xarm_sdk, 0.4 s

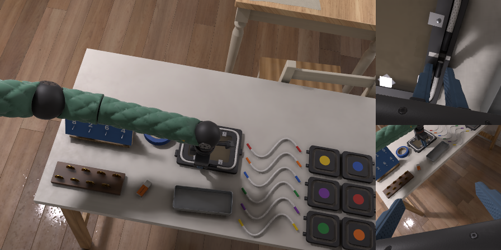R 692 -31 1341, 39 64 -66, 87 -50 2, 110. L 942 579 876, 0 0 -100, 9 -100 0, 19. Camera 968 -120 2358, -6 49 -87, 97 24 7
right.set_servo_cartesian([692.1, -30.6, 1341.2, 177.9, -48.6, 61.5])
right.set_gripper_position(850)
left.set_servo_cartesian([941.6, 579.2, 876.2, -179.7, 0.1, 5.1])
left.set_gripper_position(147)

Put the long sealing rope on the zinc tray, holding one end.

right.set_servo_cartesian([691.7, -30.8, 1341.2, 177.9, -48.6, 61.5])
left.set_servo_cartesian([941.3, 578.8, 874.2, -179.7, 0.2, 5.0])
left.set_gripper_position(27)
